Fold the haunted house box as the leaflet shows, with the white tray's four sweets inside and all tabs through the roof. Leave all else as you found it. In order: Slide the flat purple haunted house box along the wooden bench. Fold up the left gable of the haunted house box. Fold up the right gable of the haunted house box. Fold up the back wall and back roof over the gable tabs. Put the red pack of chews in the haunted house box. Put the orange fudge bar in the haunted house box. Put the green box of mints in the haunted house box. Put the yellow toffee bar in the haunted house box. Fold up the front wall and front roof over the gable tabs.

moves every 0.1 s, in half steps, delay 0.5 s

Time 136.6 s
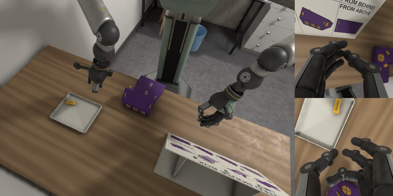C560 R443665356463593495486499599007t500479645i523523647m500504644r477479598e435562413 L560658312457586472414469540000t500508645i523498646m500493648r477495646e653574368

R602498518501470497500e546496472
R599500518499470496500e547498473
R600510517501468494500
R590524516502466496500
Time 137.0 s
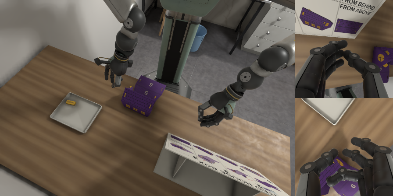C560 R465659359466593489464498593007t500479645i523523647m500504644r477479598e444552409 L560658312457586472414469540000t500508645i523498646m500493648r477495646e653573368

R561556512502466496500
R532582508499466496500e500566476
R508584504499472496500
R498568504499480496500
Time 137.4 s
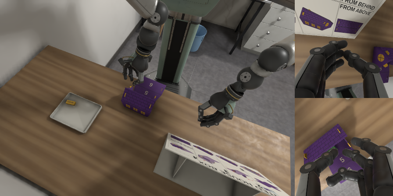C560 R488659363472594482443499582007t500479645i523523647m500504644r477479598e454551404 L560658312457586472414469540000t500508645i523498646m500493648r477495646e653573368

R497536502499490498500
hold
hold
R499498503
